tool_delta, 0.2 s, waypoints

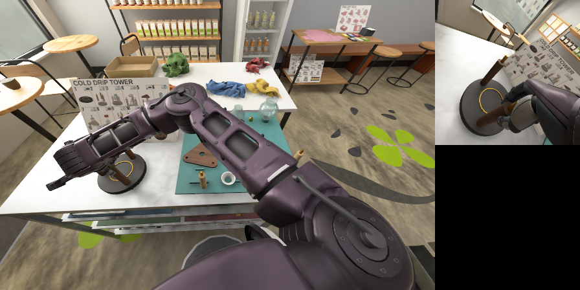R -364 441 243, 0 100 1, -58 -1 82, 18, tips 11 23 104, 19 54 105, 5 54 105, -8 34 49, -18 34 44. Base. Head -28 52. Camera 1397, 0 78 62, 100 0 0

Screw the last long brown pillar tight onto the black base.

R501500500500500500485t503507498i500497499m499497499r500501499l500500500 B500500500
